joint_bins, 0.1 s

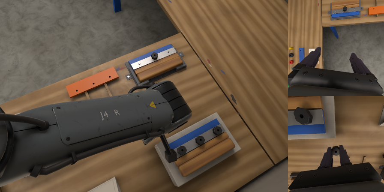R joints 48 85 -82 89 -56 -3 -5, 326 -587 940, 1 -1 -100, -99 -15 -1, 24. L joints 81 23 -86 90 -66 -6 -129, 529 -17 1107, 13 -40 -91, -96 18 -21, 94. Torso joints 580. Base. Camera 225 -660 1552, 21 30 -93, 89 -46 5

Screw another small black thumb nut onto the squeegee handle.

130 124 130 133 122 122 99 0 128 128 128 128 128 128 128 255 128 128 128 128
